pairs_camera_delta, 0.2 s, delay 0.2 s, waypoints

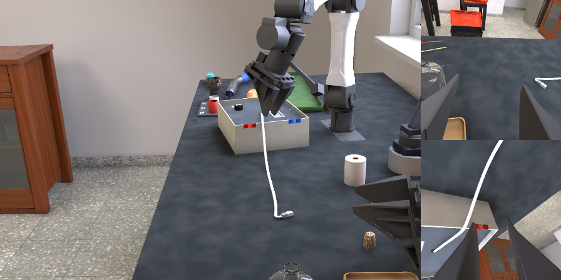R 146 -70 1185, -39 81 44, -64 11 -76, 36. L 231 90 748, -91 18 37, 31 -28 91, 75. Camera 478, -5 -94 -34

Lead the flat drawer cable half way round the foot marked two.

R: position x=+17 y=+43 z=-3 rotation rx=+11.7 ry=+8.8 rz=+11.1
